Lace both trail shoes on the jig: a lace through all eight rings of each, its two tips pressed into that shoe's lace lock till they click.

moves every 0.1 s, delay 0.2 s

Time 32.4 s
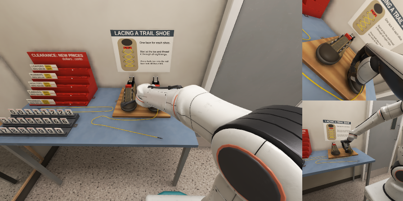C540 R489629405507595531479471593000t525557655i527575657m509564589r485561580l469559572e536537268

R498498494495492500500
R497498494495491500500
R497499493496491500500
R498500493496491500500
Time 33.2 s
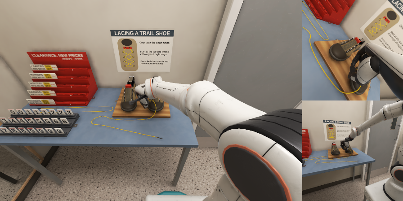C540 R487629399502598520453483587000t525557655i527575657m509564589r485561580l469559572e537537267

R498499492496490500500
R498501488495487499500
R498505481494481499500
R499509476494478499500
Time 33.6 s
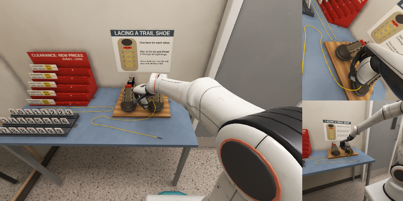C540 R485629395501599514440489579000t525557655i527575657m509564589r485561580l469559572e537538269

R502514470496476499500
R502517466497478499500
R501519464497482500500
R497519465496487500500
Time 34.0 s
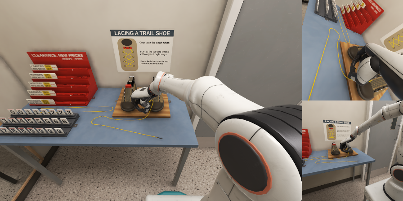C540 R485634383500600508417496555000t525557655i527575657m509564589r485561580l469559572e538538269

R493518466494493500500
R491516472494497500500
R493516480
R498515491497500500500
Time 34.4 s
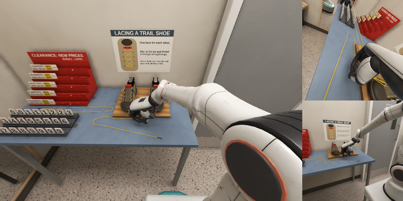C540 R482642369500600503409498541000t525557655i527575657m509564589r485561580l469559572e538537266

R502515501
R504513505
R503507503
hold
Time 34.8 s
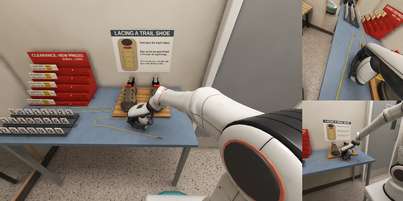C540 R481649366500600500409500540000t525557655i527575657m509564589r485561580l469559572e538538270

R501501500
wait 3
Rt501505498i501495498
Rt500501500i500499500
Rt500499500i500501500
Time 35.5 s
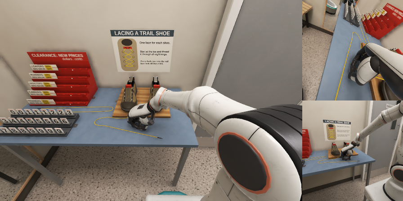C540 R482650367499600500409500540000t525557655i527575657m509564589r485561580l469559572e537538270

Rt500498500i500502500
Rt500497500i500503500
Rt500497500i499504501
Rt500491501i498510501m500499505r500499502l501498503
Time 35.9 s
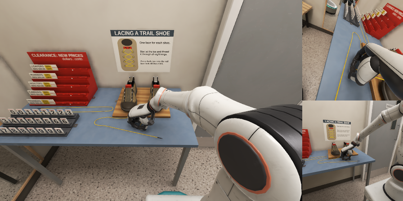C540 R482650367499600500409500540000t525556655i527575656m509564589r485561580l469559572e537538270

Rt500491501i498511501m500499508r501495505l500498505
Rt500491501i498511501m500499508r500497508l501496506
Rt500494500i498507501m499500508r500499505l501498507
R502499501m499499507r500500504l501500505
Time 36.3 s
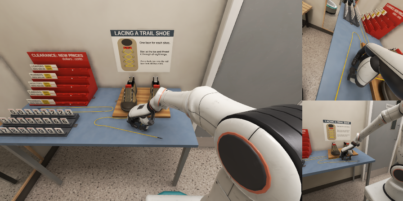C540 R482650367499600500409500540004t525548655i526585656m509563595r486557584l469557576e537538270

R503495504t499500500i499503501m500499507r500500507l501500505
R505491510t500505500i500499500m500500504r500500506
R508491516t500509498i501495498m500500499r500501501l501500500
R508494516t500501500i500498500m500500501r500500501l500500501
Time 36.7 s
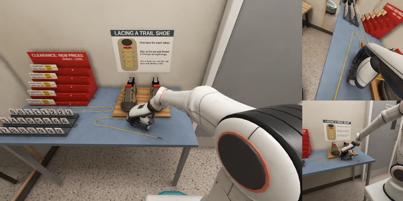C540 R482649368500600500409500540010t524544655i524591657m509561604r486557592l470555583e537538271

R505497509m500500501
Rt500500499i500497499m500501500r499500500l500501500
Rt500501500i500496500m500501501r500500501l501500500
Rt501502499i501496498m500500499r500500499l501500499
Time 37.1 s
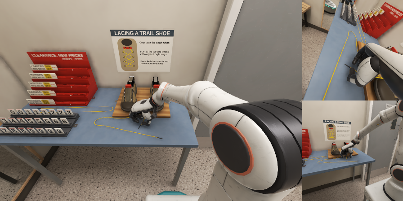C540 R485647373500600499409500540006t524547654i525589657m509561605r486557594l470555585e537538274

Rt500499501i500500501m500500501r500500501l500500501
Rt500501500i500499499r500501500l500501500
Rt500503499i500496499m500500497r500501497l500501498
Rt500500501i500499500m500500501r500500501l501500500
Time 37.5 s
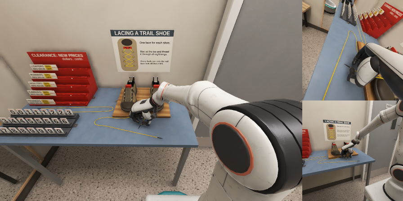C540 R485647373500600500409500541003t525549654i525585656m509562605r486557593l470556584e537538274

Ri500501501r500499501
Rt500498501
hold
hold
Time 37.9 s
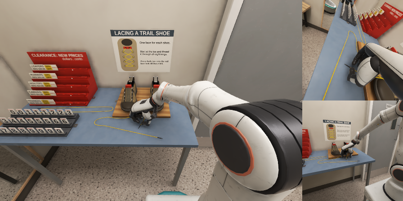C540 R485647373500600500409500541002t524549655i525585656m509561605r486557594l470556584e537538274

hold
hold
hold
hold
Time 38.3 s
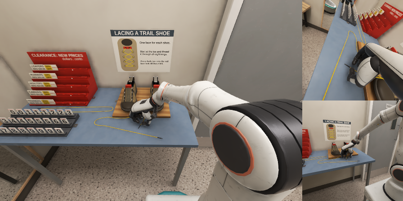C540 R485647373500600500409500541003t524549655i525585657m509562605r486557594l470556584e537538274

hold
hold
hold
hold
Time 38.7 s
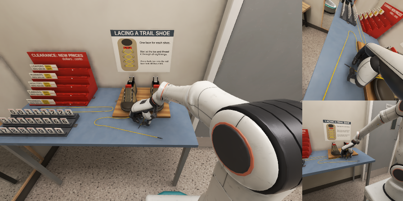C540 R485647373500600500409500541003t524549655i525585657m509562605r486557594l470556584e537538274

hold
hold
hold
hold
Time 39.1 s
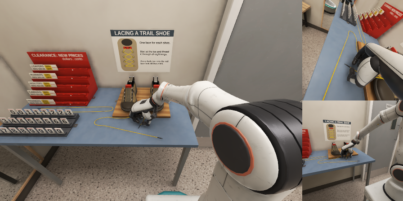C540 R485647373500600500409500541003t524549655i525585657m509562605r486557594l470556584e537538274

hold
hold
R499502498
R498504496
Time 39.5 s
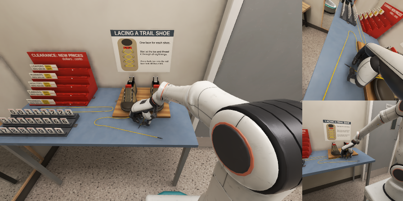C540 R485647373500600500409500541003t524549655i525585657m509562605r486557594l470556584e537538274

R498505496
R500504498
R501506499
R501507500
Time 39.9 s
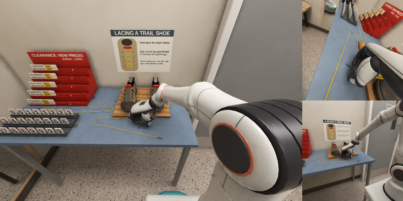C540 R484648372500600500409500540003t524549655i525585657m509562605r486557594l470556584e537538274

hold
R501503499
hold
Ri499501502
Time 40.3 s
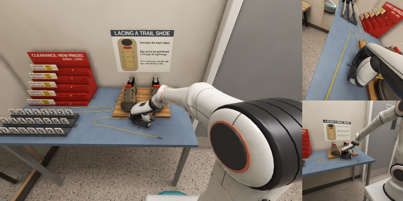C540 R484650372499600500409500541003t524549654i526584656m509562605r486557594l470556584e537538275

hold
hold
Rt500500501
hold
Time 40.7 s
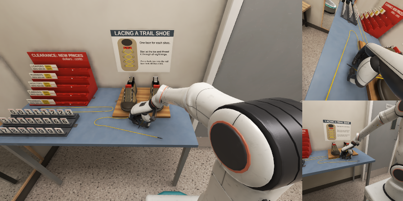C540 R484650372499600500409499541003t524548654i525584656m509562605r486557594l470556584e537538275

hold
Ri499502503
hold
hold
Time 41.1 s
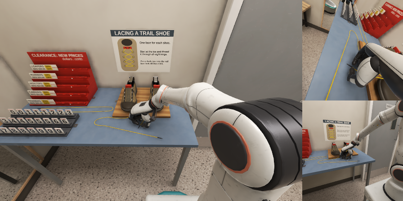C540 R484650372499600500409499541003t524549655i525584656m509562605r486557594l470556584e537538275

hold
Ri499503502
hold
Rt500503500i500498502
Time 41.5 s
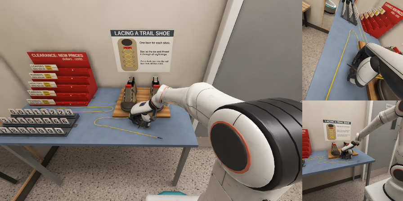C540 R484650372499600500409499541003t524549655i525584656m509562605r486557594l470556584e537538275

Rt500505500i500496501
R502503499
Rt500504500i501495501
Rt500503500i501496501
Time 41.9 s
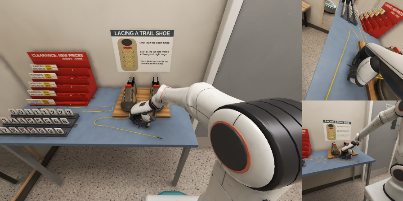C540 R484650373499600500409499541000t524552655i526581656m509562605r486557594l470556584e537538275

Rt500503500i500496501
Rt500504500i500496501
Rt500504500
Rt500503498i500497499m500500499r500500499
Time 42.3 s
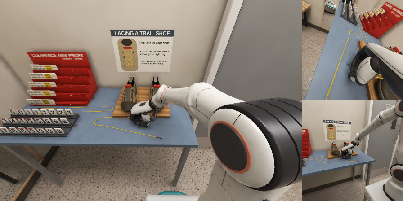C540 R484650372499600500409499541000t524556655i527576656m509562605r486557594l470556584e537538275

Rt502512494i502489494m500500496r500501496l500500497
R501502499t503519489i504482489m500499495r500500496
R501499499t503520489i504481489m500500495r500500496l501501496
R501495498m500500495r500500496l501501496
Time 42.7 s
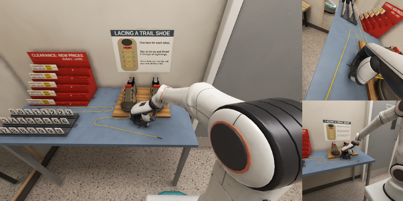C540 R484650372499600500409499541000t524557655i527575656m509562603r486557591l470556583e537538275

R500488496t503520488m500500495r500500496
R499485495t503521488i504481488m500500496r500501496l500501497
R499490496m500500496r500501496l500501497
Rm500500496r499501496l500501497
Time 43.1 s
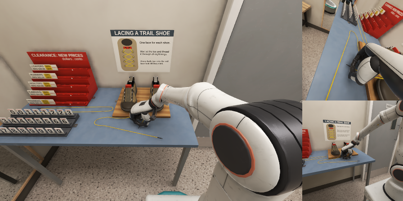C540 R484646371499600500409500541000t524557655i526574657m510561596r486557586l470557578e537538272

Ri504481487m500500496r499501496l500501497
hold
Rm500502498r500502498l500501498
hold
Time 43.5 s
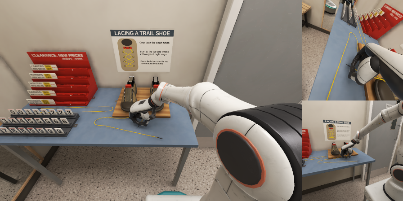C540 R483645371500600500409500541000t524557655i527574657m510562591r486558581l469558574e537538271

R497498497
R484495488501500500500m500501499r499502499
R469491477502500500500
R458487468503500499500
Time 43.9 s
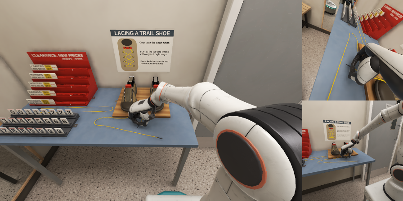C540 R480644369500600500409500541000t524557655i527574657m510564590r486560580l469559573e537538269

R454485465504500500500
R451485463504500501500
R452485463504500501500
R453486464503499501500
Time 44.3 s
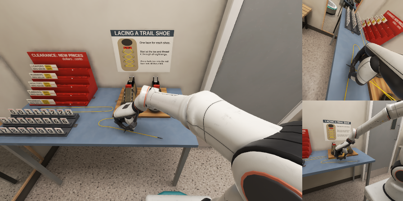C540 R460638354501600505409498541000t524557655i527574657m510564589r485561580l469559573e540537259

R451485463503499501500
R452485464503500501500
R452485464503500501500
R456487467503500501500
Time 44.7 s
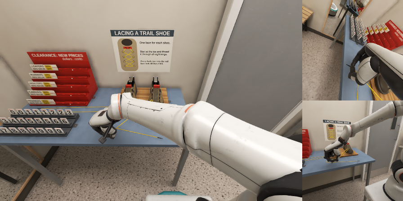C540 R439632339501599511409496540000t524557655i527574657m510564589r485561580l469559573e543537257

R462488472502500502500
R473490480501503502500
R486493491500508502500
R501495505499516502500
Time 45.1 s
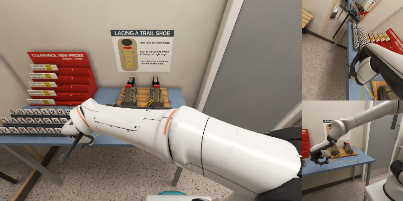C540 R422627327501599515410494542000t524557655i527574657m510564589r485561580l469559573e540537259

R511495515497524502500
R516494521497530503500
R519494525497534502500
R521493527497537502500
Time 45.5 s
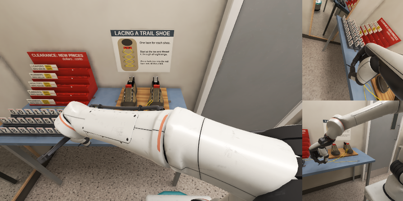C540 R425625332501599510429494570000t524557655i527574657m510564589r485561580l469559573e540537259

R524492530497542502500
R527492534497547502500
R527493535498548504500
R528494536499549505500
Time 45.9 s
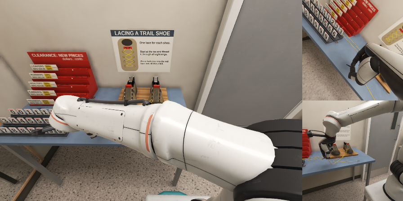C540 R435622345499600503485497599000t524557655i527574657m510564589r485561580l469559573e534537263

R529495535500548506500
R528496534502548507500
R527497533504547508500
R527497534504548509500
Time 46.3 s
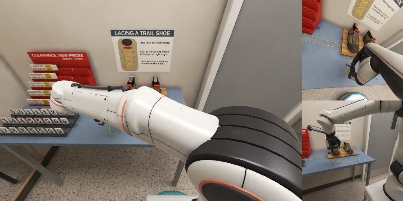C540 R446619361489599507555501583000t524557655i527574657m510564589r485561580l469559573e524539270

R527497534503547509500
R527498535502547510500
R527498536500547513500
R527497536499546516500
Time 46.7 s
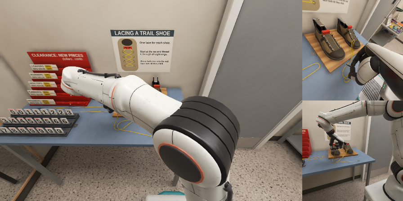C540 R457617377482596523596511526000t524557655i527574657m510564589r485561580l469559573e515544281

R527496536497544519500
R527496536496543521500
R527496536495542523500
R526495535496541524500
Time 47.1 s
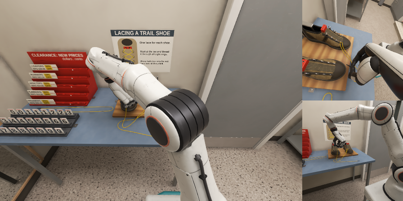C540 R468616393476591534584537460000t524557655i527574657m510564589r485561580l469559573e514550297

R525494534497539523500
R523495529497535521500
R524495523497529518500
R525493515498522513500
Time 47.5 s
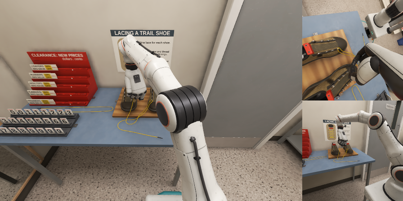C540 R478614408471584545530553421000t524557655i527574657m510564589r485561580l469559573e521555309

R528492506499517508500
R532491500499513505500
R539490496498511502500
R540492494498510500500
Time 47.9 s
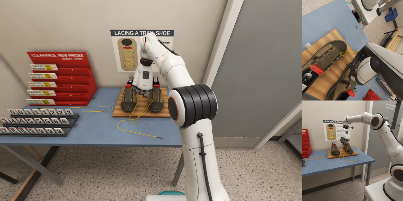C540 R490611413473582551499552415000t524557655i527574657m510564589r485561580l469559573e528553309

R531500494498509499500
R519512497497509499500
R509525500497509499500
R502531501497508499500
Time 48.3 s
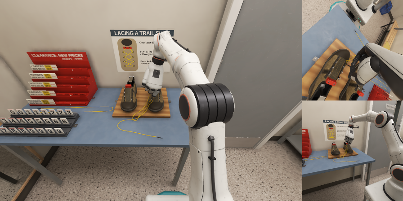C540 R504612411481584551486549414000t524557655i527574657m510564589r485561580l469559573e533551306

R500526502498506499500
R500516505499504500500
R500506511
R501500514
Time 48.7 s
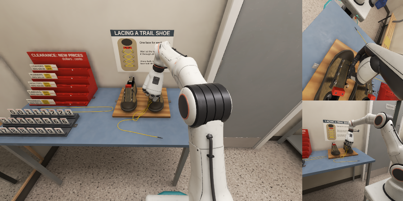C540 R505623413487586550478546414000t524557655i527574657m510564589r485561580l469559573e533553308

R501498508
hold
hold
hold
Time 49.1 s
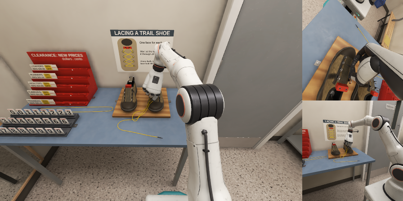C540 R505624417487586549478546414000t524557655i527574657m510564589r485561580l469559573e532556312

hold
hold
hold
hold
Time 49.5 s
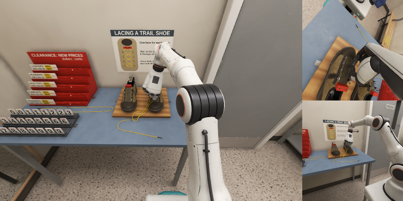C540 R505624417487586550478546414000t524557655i527574657m510564589r485561580l469559573e532555312

hold
hold
hold
hold
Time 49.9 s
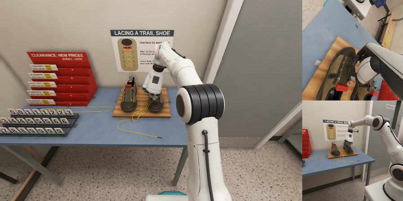C540 R505624417487586550478546414000t524557655i527574657m510564589r485561580l469559573e532555312

hold
hold
hold
hold
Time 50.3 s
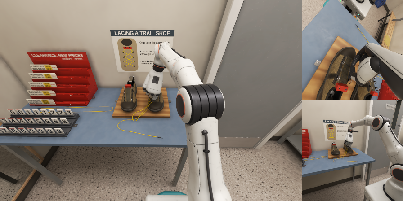C540 R505624417487586550478546414000t524557655i527574657m510564589r485561580l469559573e532555312

hold
hold
hold
hold
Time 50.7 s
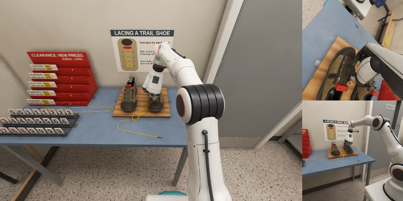C540 R505624417487586550478546414000t524557655i527574657m510564589r485561580l469559573e532555312

hold
hold
hold
hold
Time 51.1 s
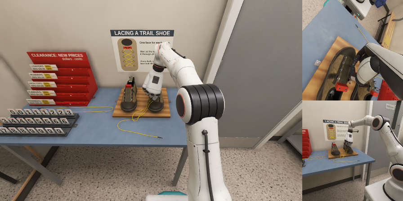C540 R505624417487586550478546414000t524557655i527574657m510564589r485561580l469559573e532555312

hold
hold
hold
hold
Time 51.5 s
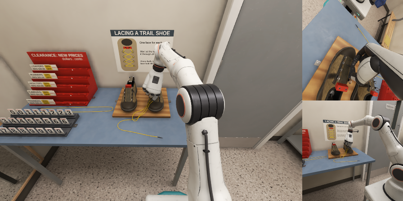C540 R505624417487586550478546414000t524557655i527574657m510564589r485561580l469559573e532555312

hold
hold
hold
hold
